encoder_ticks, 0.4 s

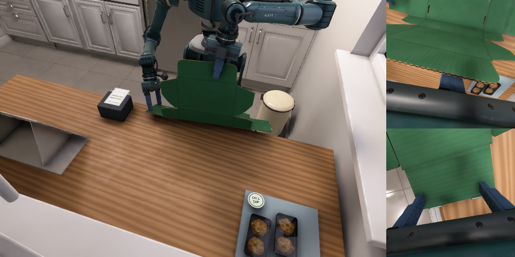R joints -4 24 -13 113 -151 71 -73, 419 -191 826, 44 29 -85, 89 -1 46, 101. L joints 103 33 -91 96 96 -86 63, 497 104 1128, 16 -10 -98, 1 100 -10, 0. Torso joints 469. Base. Camera 1184 208 1621, -64 -17 -75, -29 96 3
1997,2317,1901,3337,332,2857,1214,101,3217,2422,1013,3138,3137,1071,2766,0,469,0,0,2048

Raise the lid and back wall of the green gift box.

2141,2305,1871,3209,413,3046,1249,100,3187,2408,994,3165,3128,1069,2799,1,469,0,0,2048
